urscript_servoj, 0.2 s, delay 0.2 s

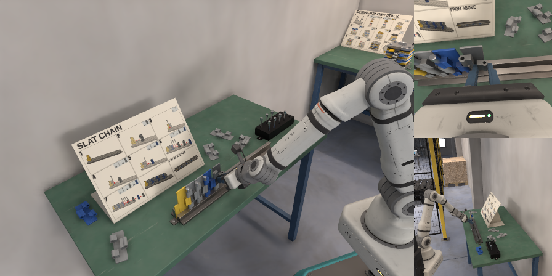R joints 20 19 122 -94 32 126, 536 -300 68, 34 -69 -64, -90 -44 0, 22. Torso joints 382. Base. Camera 766 409 782, -20 -79 -58, -96 29 -6
servoj([0.3493, 0.3334, 2.1380, -1.6401, 0.5645, 2.2061])
rq_move(204)
set_torso([0.382])
set_base([0.000, 0.000, 0.0000])

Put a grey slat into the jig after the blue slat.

servoj([0.3401, 0.3410, 2.1260, -1.6250, 0.5682, 2.1960])
rq_move(255)
set_base([0.000, 0.000, 0.0005])
